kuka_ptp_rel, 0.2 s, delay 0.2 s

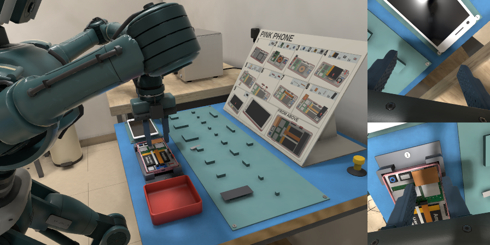R joints 113 24 -109 119 -75 73 0, 341 -54 32, -1 -1 -100, 100 -1 -1, 37. L joints 110 48 -99 121 -76 87 -78, 372 163 75, 1 0 -100, -50 87 -1, 85. Torso joints 264. Base. Camera 222 -735 376, 26 88 -40, 95 -31 -9

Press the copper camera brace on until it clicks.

R: PTP_REL {A1 0.53, A2 0.18, A3 0.66, A4 -0.13, A5 0.86, A6 0.67, A7 -0.28}
